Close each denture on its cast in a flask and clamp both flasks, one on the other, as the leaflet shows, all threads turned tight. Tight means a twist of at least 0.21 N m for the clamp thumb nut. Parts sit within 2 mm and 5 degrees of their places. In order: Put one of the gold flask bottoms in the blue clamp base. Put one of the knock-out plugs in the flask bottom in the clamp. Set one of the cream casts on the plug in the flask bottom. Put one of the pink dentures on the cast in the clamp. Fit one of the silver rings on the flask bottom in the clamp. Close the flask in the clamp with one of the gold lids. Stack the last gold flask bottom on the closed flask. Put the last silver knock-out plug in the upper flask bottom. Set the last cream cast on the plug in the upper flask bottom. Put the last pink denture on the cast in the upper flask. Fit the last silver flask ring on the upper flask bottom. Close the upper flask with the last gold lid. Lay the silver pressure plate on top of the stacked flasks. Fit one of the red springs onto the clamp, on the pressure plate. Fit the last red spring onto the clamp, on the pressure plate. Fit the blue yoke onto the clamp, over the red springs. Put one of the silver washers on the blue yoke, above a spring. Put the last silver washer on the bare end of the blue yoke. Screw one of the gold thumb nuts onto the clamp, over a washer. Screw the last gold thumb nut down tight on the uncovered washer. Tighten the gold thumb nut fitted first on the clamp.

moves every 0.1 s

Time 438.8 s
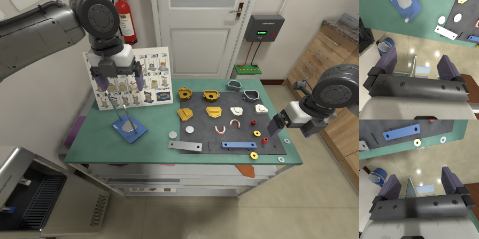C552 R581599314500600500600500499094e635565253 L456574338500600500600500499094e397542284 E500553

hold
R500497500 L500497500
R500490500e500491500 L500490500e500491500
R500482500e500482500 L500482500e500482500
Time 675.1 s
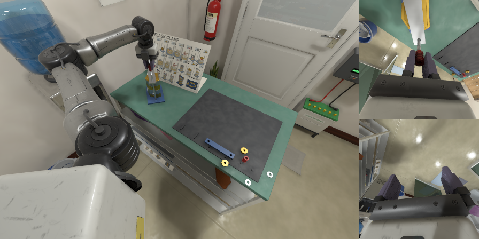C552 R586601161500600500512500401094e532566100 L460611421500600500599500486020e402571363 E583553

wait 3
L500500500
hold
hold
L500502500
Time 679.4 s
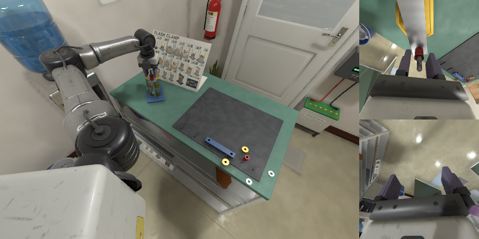C552 R586599161500600500512500401094e532564100 L459623421500600500599500486036e401573363 E583553

L502463498e500493500
L510463492500501500500e503494502
L520469484500503500500e504494503
L531482473500504500500e506498505
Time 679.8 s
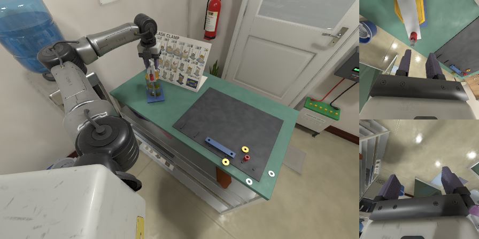C552 R586599161500600500512500401094e532565100 L465607416500600501599500484036e402570364 E583553

L541494465500505500500
L546504460499506500500
L547507459499506500500
L547508459500506500500e523502515
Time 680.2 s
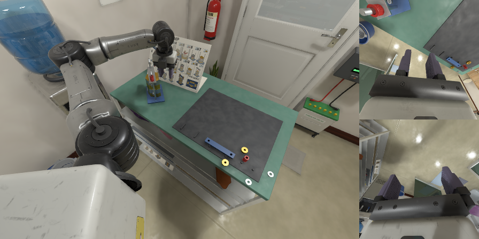C552 R586600161500600500512500401094e532565100 L482609401500600501597500476036e408570368 E583553

L548509459500506500500e527504517
L548510459499506500500e533504519
L547511459499506500500e537503519
L547513459500506499500
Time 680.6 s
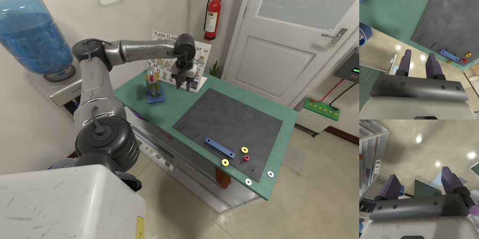C552 R586600161500600500512500401094e532565100 L505614381499600501594501467036e421572375 E583553

L546515460500506499500
L546516460499506500500
L546517460499506500500
L545519461500506499500
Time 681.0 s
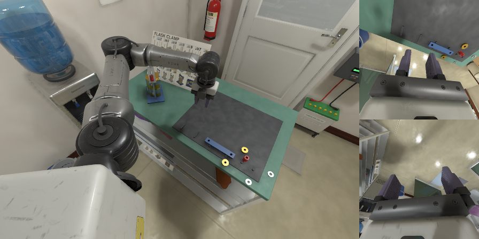C552 R586600161500600500512500401094e532565100 L525621364500600500591500458036e442572382 E583553

L544520461500506500500
L544521461499506500500
L545523462499505499500
L544524462500505499500
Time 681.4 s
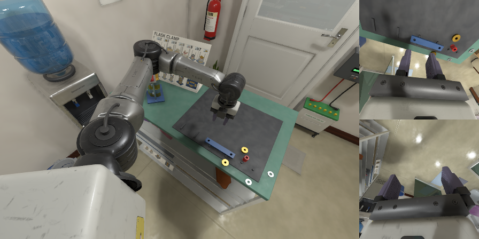C552 R586600161500600500512500401094e532565100 L544630347500600500587500451036e468576383 E583553

L543525462500506500500
L542525463500505500500
L541525465500505499500e555512482
L539525467500505499500
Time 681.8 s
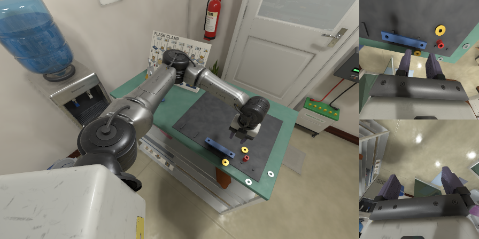C552 R586600161500600500512500401094e532565100 L562641331500600500583500444036e493582378 E583553

L536524470500505499500
L531524473500504500500
L525524478500503500500
L516521487
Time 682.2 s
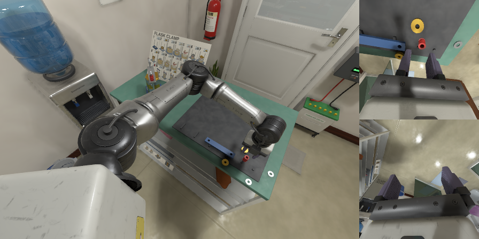C552 R586599161500600500512500401094e532565100 L574652319499600500580501440036e510588369 E583553

L507516495500501499500
L501509500
hold
L500500501
hold
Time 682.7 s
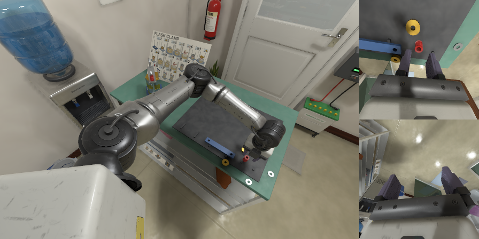C552 R586599161500600500512500401094e532565100 L575655319500600500580500439036e511590367 E583553

hold
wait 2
L500506500
L500512501
L499519501
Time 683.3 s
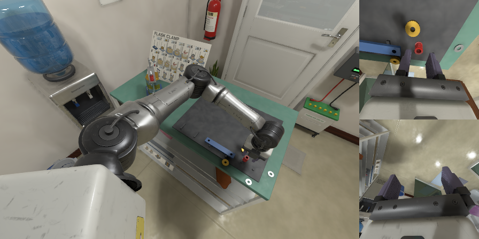C552 R586599161500600500512500401094e532565100 L575657319500600500580500439036e512591367 E583553

L500522501
L500520501
L500514500
L500507500
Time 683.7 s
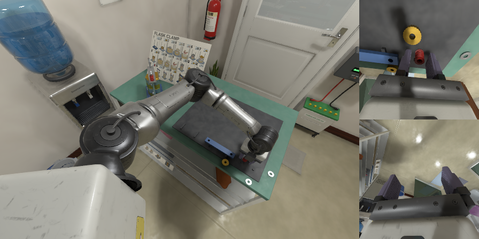C552 R586599161500600500512500401094e532565100 L575665320500600500580500439036e512595365 E583553

hold
hold
L500500500500500500464
hold
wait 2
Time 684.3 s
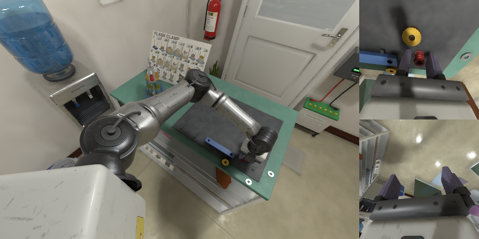C552 R586599161500600500512500401094e532565100 L575666319500600500580500439036e512595365 E583553

hold
hold
hold
hold
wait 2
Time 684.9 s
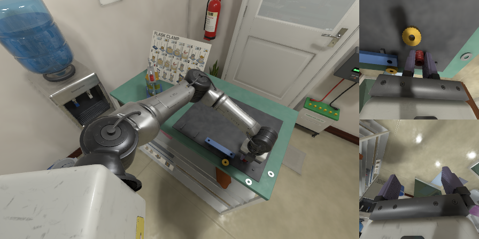C552 R586599161500600500512500401094e532565100 L575666319500600500580500439020e512595365 E583553

L500493500
L499484501
L496473506
L490464512500499500500
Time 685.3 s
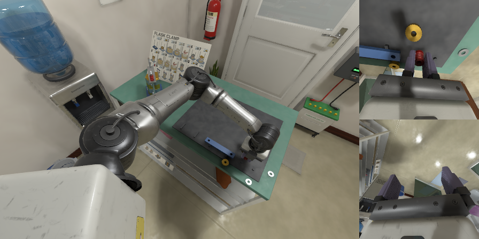C552 R586599161500600500512500401094e532565100 L574660320500600500580500439020e510592367 E583553

L481462521500498501500
L473465528500498501500
L468468534500497500500
L465471537500497500500
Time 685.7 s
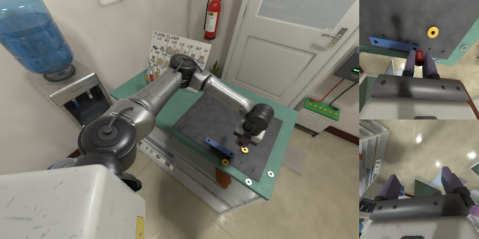C552 R586599161500600500512500401094e532565100 L566646330500600500581500441020e496584376 E583553

L463472540500497501500
L462473541500497501500
L461474542500497500500
L461474542500496500500
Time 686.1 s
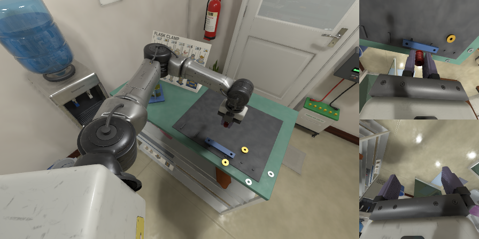C552 R586599161500600500512500401094e532565100 L548632349501600500584500446020e473578383 E583553

L461475542500496501500
L461476542500497501500
L460477543500497500500
L460479543500496500500e452495495
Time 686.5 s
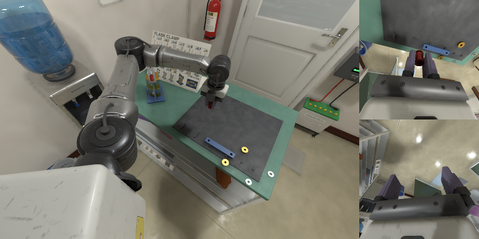C552 R586599161500600500512500401094e532565100 L530622368500600500587500450020e450573383 E583553

L460481544500496501500e455499493
L460482544500497501500
L459484544500497500500
L458486544500496500500
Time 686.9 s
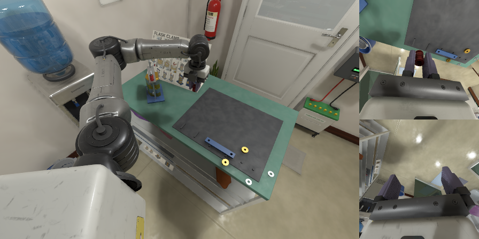C552 R586599161500600500512500401094e532565100 L513613387500600499589500455020e431571379 E583553

L457488545501496500500e468498488
L458490545501497500500e476501490
L458492546500497501500e480502491
L458494546500496501500
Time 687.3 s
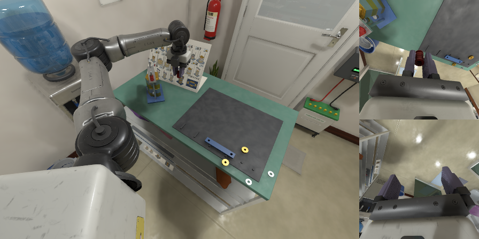C552 R586599161500600500512500401094e532565100 L494609407500600499591500459020e420571375 E583553

L458496546501496500500
L457497546501496500500
L458498546501496500500e496499498
L458499546501496500500e500500500
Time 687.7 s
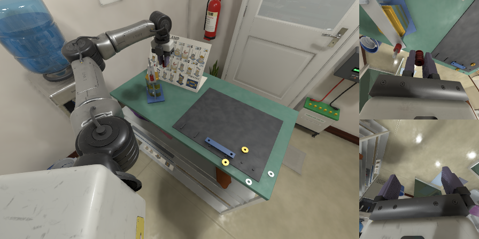C552 R586599161500600500512500401094e532565100 L476607427500600499594499465020e415570372 E583553

L460499544501497501500e506500504
L462499542501497501500e509499504
L467501538501497500500e513498507
L471502533501497501500e515500507
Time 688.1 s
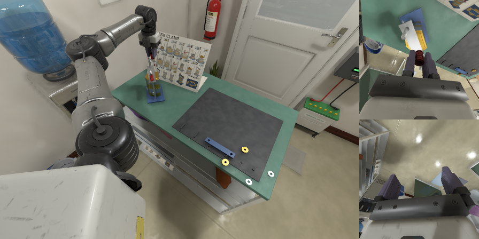C552 R586599161500600500512500401094e532565100 L459607445501600499595499469020e419570374 E583553

L480503523
L489505513
L496504506
hold
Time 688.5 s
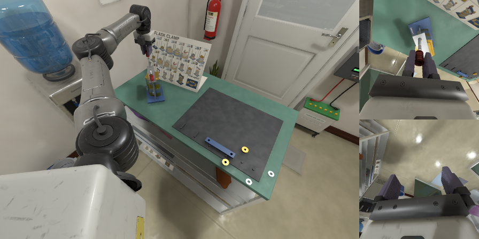C552 R586599161500600500512500401094e532564100 L453608451500600500596500471020e422570376 E583553

hold
hold
L500500500
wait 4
L500502500501500499500
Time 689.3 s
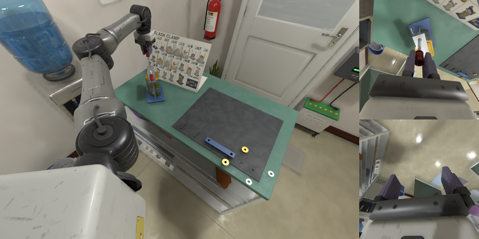C552 R586599161500600500512500401094e532564100 L453608451500600500596500471020e423570376 E583553

L501504500502500499500
L500505499
L500504500
L500504500
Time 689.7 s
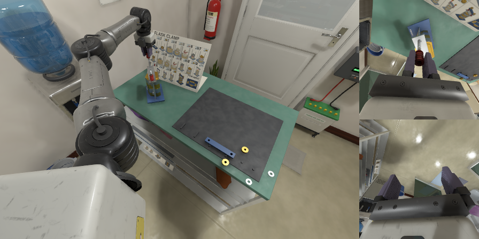C552 R586599161500600500512500401094e532564100 L453611451500600502596500471020e421570375 E583553

L500504500
hold
hold
hold
L500506500
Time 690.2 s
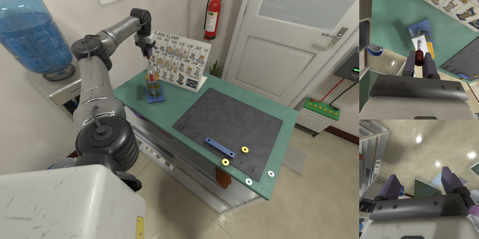C552 R586599161500600500512500401094e532564100 L453611451500600502596500471020e421571375 E583553

L500513500
L500514500
L500511500
L500506500
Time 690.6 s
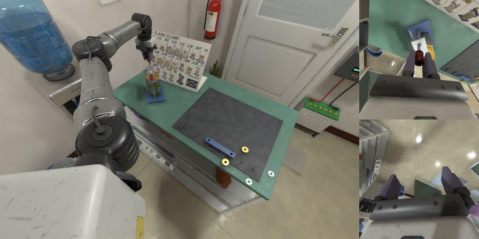C552 R586599161500600500512500401094e532564100 L453617451500600502596500471020e421572375 E583553

L500502500
hold
hold
L500505500
L500511500
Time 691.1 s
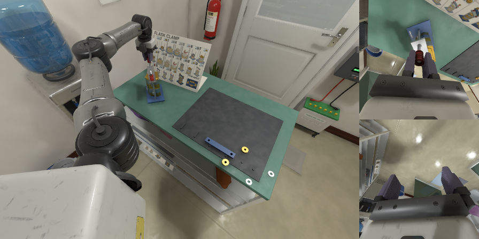C552 R586599161500600500512500401094e532564100 L453618451500600502596500471020e421572375 E583553

L500517500
L500519500
L500515500
L500508500
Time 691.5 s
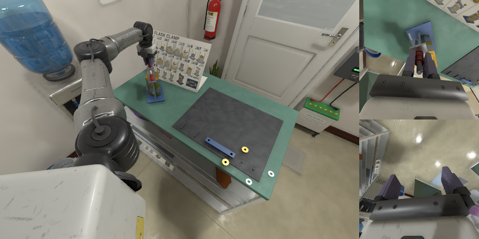C552 R586599161500600500512500401094e532564100 L453625451500600502596500471020e421573375 E583553

L500504500
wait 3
L500500500500500500516
hold
hold
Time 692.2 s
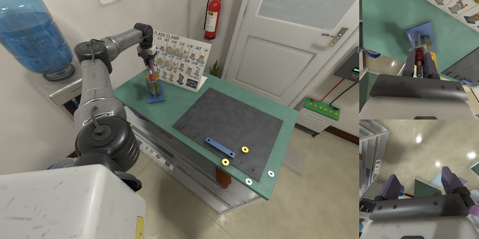C552 R586599161500600500512500401094e532564100 L453626451500600502596500471020e421574375 E583553

hold
hold
hold
hold
hold
